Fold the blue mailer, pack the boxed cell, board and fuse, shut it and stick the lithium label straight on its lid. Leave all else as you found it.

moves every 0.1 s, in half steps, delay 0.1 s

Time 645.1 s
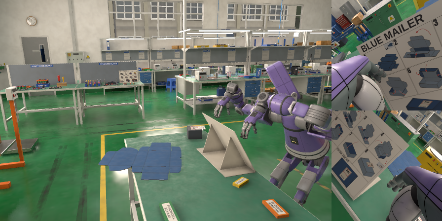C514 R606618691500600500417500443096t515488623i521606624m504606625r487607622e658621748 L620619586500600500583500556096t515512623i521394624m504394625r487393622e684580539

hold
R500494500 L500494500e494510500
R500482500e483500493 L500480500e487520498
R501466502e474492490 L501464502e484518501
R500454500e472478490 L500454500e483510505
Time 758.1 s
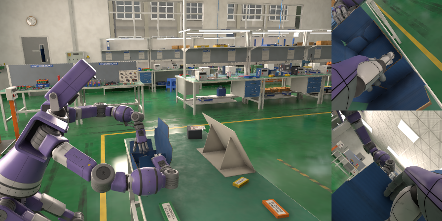C514 R486648542489566574466427559053t515513624i521581625m504581625r488582622e434624474 L457656616502599515470486594000t564404580i523420604m505416611r486421605e384597659

R490510537460510487500 Li501499501r499498503
R492508535456508486500
R492508537454508487500i500502500
R491510539454510487500 Li501499502
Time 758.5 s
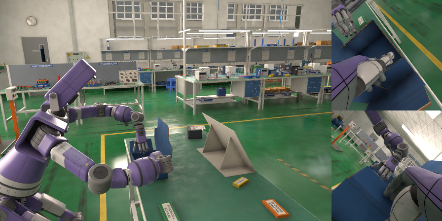C514 R484649549499584554465449578052t515513624i521579625m504581625r488582622e434621469 L457656616502599516470486594000t564404580i523420604m505416611r487422606e384597659

R491510539456508486500e521458508
R494512529458508486500
R498516516464508486500t500504500i500497500m500497500r500497500 Lr499496502
R499518504482504483500t500501500i500491500m500491500r500491500
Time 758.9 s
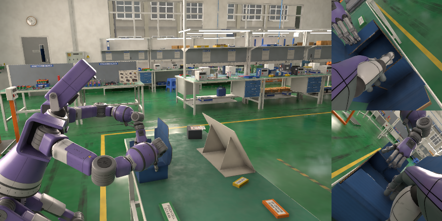C514 R482652555511597523467482593054t515512624i521581625m504581625r488582622e438612471 L457656616502599515470486594000t564404580i523420605m505416611r487422606e384597659

R499518498500500479500t500501500i500488500m500488500r500488500
R498518491510498480500i500488500m500490500r500489500
R501516490514498481500i500495500m500495500r500494500 Li501499501
R501514490515498481500t501506500i500499500m500501500
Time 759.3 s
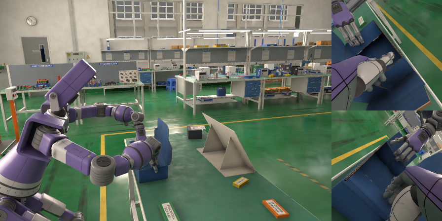C514 R482655555525595518466491594045t515511624i521573626m504569625r488570622e437612467 L457656616502599515470486594000t564404580i523420605m505416611r487422606e384597659

R501512490515498481500t501509499i500499499m500501499
R503512490514496481500t500510499i500495499m500499499r500499500
R503514490514496481500t500506500i500493499r500497500
R501514490514496481500i500492499m500498500
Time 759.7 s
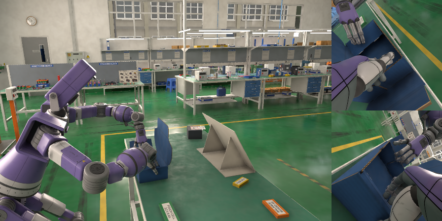C514 R482656554536589527464487592040t515516624i521574625m504569625r488567622e432616460 L457656616502599515470486594000t564404580i523420605m505416611r487422606e384597659

R501514490514496481500t501504500i500492499m500498500r500497500 Li501498500
R502516492514496481500t501504500
R502516494512496478500t501504500i500492499m500498501r500498500
R502518494512494478500t500505499i500492498m500497500r500498500
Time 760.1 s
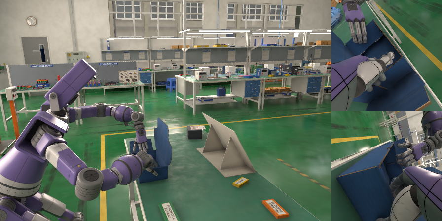C514 R482659552549578538458483589033t515520624i521571625m504566624r488564622e426620456 L457656616502599515470486594000t564404580i523419605m505416611r487422606e384597659

R501518496511494482500t500506499i500491498m500496500r500497500 Li500500501
R501512496507498489500t500507499i500491498m500496499
Rt501507499i500492499r500498500e497498497
Rt502508499i500493499m500497500r500498500
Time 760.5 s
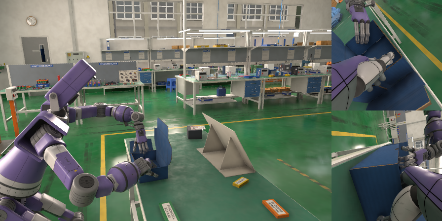C514 R482661552557568545453482586024t514524623i521564624m504562624r488561622e422624453 L457656616502599515470486594000t564404580i523419604m505416611r487422606e384597659

Rt502510498i500492498m500497499r500498500
Ri500493498m500497499r500497500 Li501500502
Rt502507499i500495499m500498500 Lr498497503
Rt502504500i500498500
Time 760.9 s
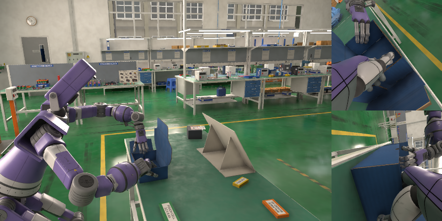C514 R482661552558568545453482587019t514526623i521561624m504559624r488558622e422623453 L457656616502599516470486594000t564404580i523419605m505416611r487422606e384596659

Rt502502500i500499500m500500501 Lr498497502
R501506502t502501500
R501516502i500499500m500501500
R502522501t501501500i499500500 Li501499501
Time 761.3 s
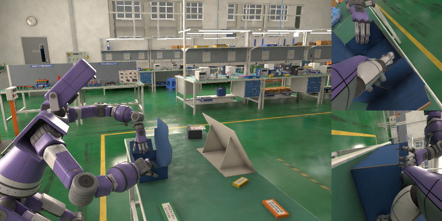C514 R482661552558568545453482586021t514525624i521562625m504559625r488557622e422623453 L457656616502599515470486594000t564404580i523420605m505416611r487422606e384596659

R502522501498502501500t501501500
R503520503492506500500t501500500i500499500 Li501499500
R501520502488508497500
R501518502489510495500i501499500
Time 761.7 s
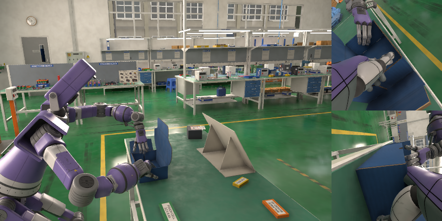C514 R482664552558569543455484588023t515524624i520564625m504560625r488557622e422624454 L457656616502599516470486594000t564404580i523420605m505416611r487421606e384596659

R501518502489512495500
R501508504485512500500 Li502499501
R503496505481514509500
R507490504479514517500e528478520 Lr499497502
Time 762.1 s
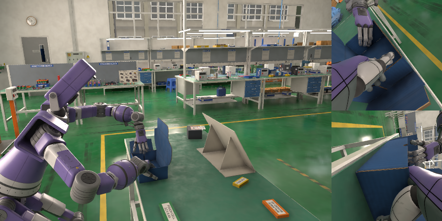C514 R482665552561572531462492592024t515523624i521564626m504561625r488557622e425621454 L457656616502599516470486594000t564404580i523420605m505416611r487422606e384596659

R507492504479512523500t500501500
R507496504478508527500
R508502502479506530500
R506504500486502527500t500510498i499492497m500497499
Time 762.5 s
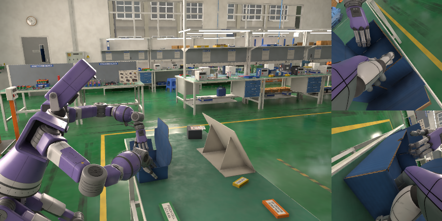C514 R482664553550585514470502595024t515523624i521564626m504560625r488557622e431617460 L457656616502599516470486594000t564404580i523420605m505416611r487422606e384596659

R503506497497498520500t501523494i499485495m500493498r500496498
R504506493505496514500t503534487i499479492m500489496r500494498 Li501500501
R505506491509496507500t504535486i499479492m501488495
R505506491511496505500t504536485i499478491m501487494r501494498
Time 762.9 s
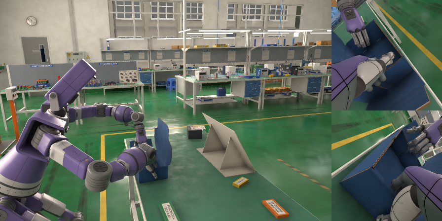C514 R482664552537592511469501595020t515526624i521562625m504560625r487557621e434616464 L457656616502599515470486594000t564404580i523420605m505416611r487422606e384596659

R503506490513496506500t504534486m501488495r501494498
R502506494513494504500t503530488i499484493r501494498 L497518503i500499501
R501504498510496503500t503527489i498486494m500490497r501494497
R502504499508498502500r501493497
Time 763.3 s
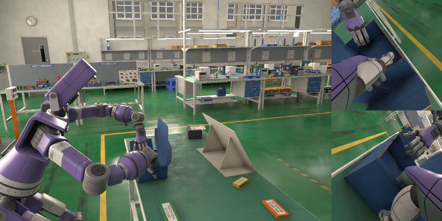C514 R483664551533592520466492594004t515535622i522553623m504554623r488554621e432618462 L457656616502599515470486594000t564404580i523420605m505416611r487421606e384596658

R502504499506498502500m501490495 Lr499498502
R502504501504498501500t503527488i497485493 Li501498502
hold
hold
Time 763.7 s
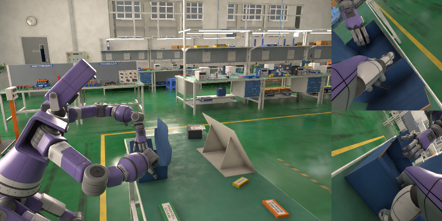C514 R483664550532592525464488593003t516535622i524553624m504553624r488554621e431619462 L457656616502599516470486594000t564404580i523420605m505416611r487422606e384596659

hold
R500506500502500499500
R502506501508498488500
R502508501515496475500 Li501500501
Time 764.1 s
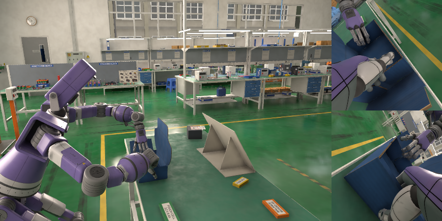C514 R483664551533591526464487592003t516535622i525553624m505553624r488553621e431619462 L457656616502599515470486594000t564404580i523419605m505416611r487422606e384596659

R501506498519496470500
R499506498519496468500i494485492m500489494r501493497e469516469
R499508498517496467500
R499508498515496467500 Li501500500
